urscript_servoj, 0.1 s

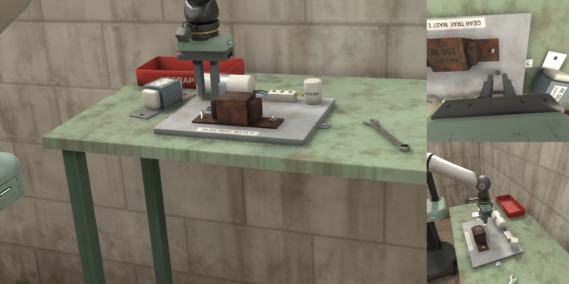R joints -20 46 44 78 -32 69 -26, 463 434 938, 0 0 -100, -100 -4 0, 20. Torso joints 465. Camera 1071 -877 1388, -39 84 -37, 92 39 -8
servoj([-0.3470, 0.8015, 0.7660, 1.3556, -0.5620, 1.2070, -0.4567])
rq_move(208)
set_torso([0.465])

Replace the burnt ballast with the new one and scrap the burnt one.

servoj([-0.3880, 0.7573, 0.6766, 1.2825, -0.4672, 1.2608, -0.1172])
